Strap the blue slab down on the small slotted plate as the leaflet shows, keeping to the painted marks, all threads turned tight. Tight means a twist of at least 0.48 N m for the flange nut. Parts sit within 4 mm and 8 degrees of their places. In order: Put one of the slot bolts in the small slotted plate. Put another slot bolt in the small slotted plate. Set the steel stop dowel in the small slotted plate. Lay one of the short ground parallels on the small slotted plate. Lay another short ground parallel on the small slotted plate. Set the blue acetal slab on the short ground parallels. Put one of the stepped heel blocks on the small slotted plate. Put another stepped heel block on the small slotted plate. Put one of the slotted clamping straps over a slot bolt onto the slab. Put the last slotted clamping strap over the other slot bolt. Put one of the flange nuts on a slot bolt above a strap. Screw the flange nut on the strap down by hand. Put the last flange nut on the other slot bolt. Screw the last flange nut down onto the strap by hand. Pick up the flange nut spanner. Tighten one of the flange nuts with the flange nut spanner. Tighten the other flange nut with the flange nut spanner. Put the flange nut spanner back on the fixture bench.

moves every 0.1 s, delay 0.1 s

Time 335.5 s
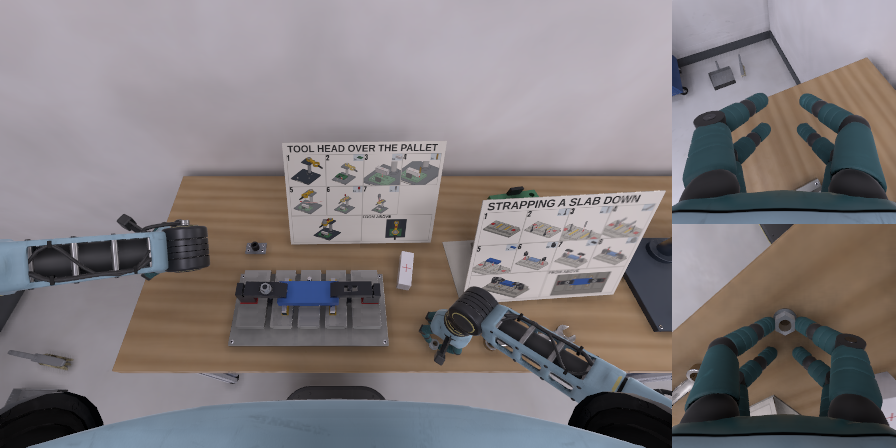C557 R560692292500600500417500556016t519485632i519518632m481516631r481486631e600600239 L399639328431564533544500590030t518523631i519477631m481477631r481523631e380565276 E500557

Ri500500499m500495500r500506500
Rm500495500r500506500
Rm500495500r500506500
Rm500495500
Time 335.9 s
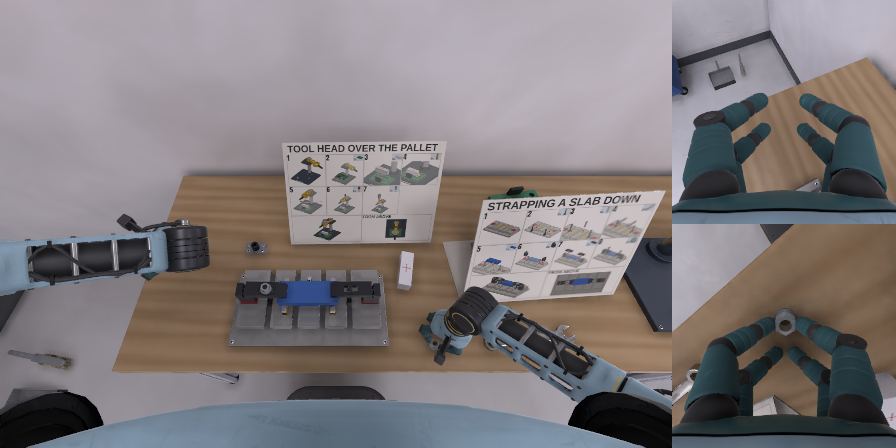C557 R560692292500600500417500556018t519485631i519518631m481510631r481493631e600600238 L399639328431564533544500590030t518523631i519477631m481477631r481523631e380565276 E500557

Rm500495500
Rt500509497i500486495m500487494r500514493
Rt500518492i500472487m500474483r500527482
Rt500524487i500463478m500466473r500536471
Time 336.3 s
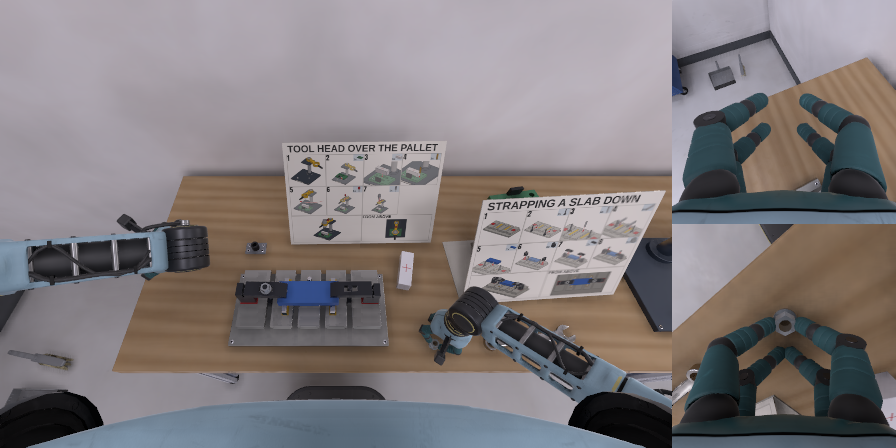C557 R560692292500600500417500556013t519487630i519516630m481506631r481496631e600600239 L399639328431564533544500590030t518523631i519477631m481477631r481523631e380565276 E500557

hold
Rt500523487m500467474
Rt500523488i500464478m500467475
hold
